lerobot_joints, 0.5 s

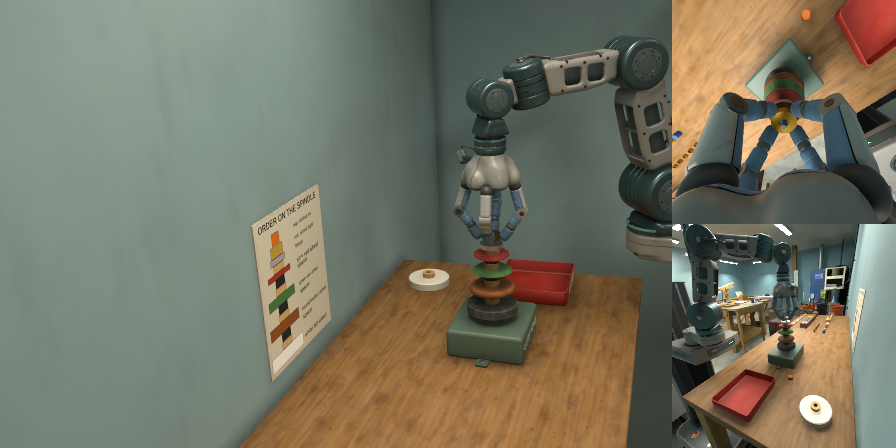R joints 11 -46 7 97 -1 76 -148, 513 171 241, 0 1 -100, -100 -5 0, 31, tips 0 -25 156, 25 0 157, 0 25 157, -25 0 156. Torso joints 590. Base. Camera 217 1485 724, 41 -86 -32, -91 -41 -8
{"j1.pos": 11.0, "j2.pos": -45.6, "j3.pos": 6.7, "j4.pos": 97.5, "j5.pos": -0.9, "j6.pos": 75.6, "j7.pos": -147.6, "grip.pos": 19, "thumb_x.pos": 0.0, "thumb_y.pos": -25.2, "thumb_z.pos": 155.7, "index_x.pos": 25.0, "index_y.pos": 0.0, "index_z.pos": 156.7, "middle_x.pos": 0.0, "middle_y.pos": 24.7, "middle_z.pos": 156.7, "ring_x.pos": -24.7, "ring_y.pos": 0.0, "ring_z.pos": 156.5, "t1.pos": 589.7, "forward.pos": 0.0, "left.pos": 0.0, "turn_left.pos": 0.0}

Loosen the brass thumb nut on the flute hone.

{"j1.pos": 7.7, "j2.pos": -41.3, "j3.pos": 5.1, "j4.pos": 99.1, "j5.pos": -0.1, "j6.pos": 75.3, "j7.pos": -118.7, "grip.pos": 23, "thumb_x.pos": 0.0, "thumb_y.pos": -28.2, "thumb_z.pos": 155.7, "index_x.pos": 29.2, "index_y.pos": 0.0, "index_z.pos": 156.8, "middle_x.pos": 0.0, "middle_y.pos": 29.4, "middle_z.pos": 156.9, "ring_x.pos": -28.9, "ring_y.pos": 0.0, "ring_z.pos": 156.6, "t1.pos": 589.7, "forward.pos": 0.0, "left.pos": 0.0, "turn_left.pos": 0.0}
